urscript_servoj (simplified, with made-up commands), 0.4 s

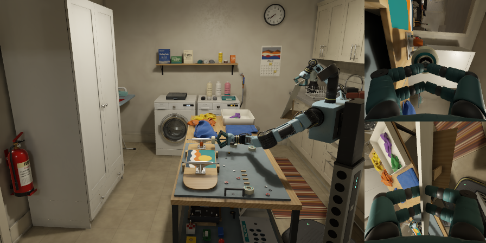R joints 118 67 -70 80 -85 111 -1, 483 -419 410, 42 13 -90, -86 -27 -44, 0, tips 19 -7 107, 19 6 108, -19 6 108, -19 -7 108. L joints 45 57 -69 93 -28 -80 -71, 610 459 108, 71 70 0, -3 4 100, 3, tips 19 10 109, 19 -9 109, -19 -5 107, -19 6 107. Torso joints 690. Base. Camera -633 1809 738, 74 -62 -26, -65 -76 -1
right: servoj([2.0551, 1.1717, -1.2215, 1.3945, -1.4896, 1.9314, -0.0093])
right: rq_move(255)
right: set_thumb([0.019, -0.007, 0.107])
right: set_index([0.019, 0.006, 0.108])
right: set_middle([-0.019, 0.006, 0.108])
right: set_ring([-0.019, -0.007, 0.108])
left: servoj([0.7879, 0.9900, -1.2036, 1.6210, -0.4807, -1.4004, -1.2340])
left: rq_move(248)
left: set_thumb([0.019, 0.010, 0.109])
left: set_index([0.019, -0.009, 0.109])
left: set_middle([-0.019, -0.005, 0.107])
left: set_ring([-0.019, 0.006, 0.107])
set_torso([0.690])
set_base([0.000, 0.000, 0.0000])

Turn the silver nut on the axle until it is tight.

right: servoj([2.0566, 1.1714, -1.2203, 1.3947, -1.4890, 1.9314, -0.0081])
right: set_thumb([0.019, 0.002, 0.099])
right: set_index([0.019, -0.008, 0.098])
right: set_middle([-0.019, -0.008, 0.097])
right: set_ring([-0.019, 0.009, 0.090])
left: servoj([0.8879, 1.0089, -1.3799, 1.5965, -0.4392, -1.4166, -2.0746])
left: rq_move(255)
left: set_thumb([0.019, 0.002, 0.104])
left: set_index([0.019, 0.002, 0.101])
left: set_middle([-0.019, 0.002, 0.101])
left: set_ring([-0.019, -0.002, 0.101])
set_base([0.000, 0.000, 0.0003])
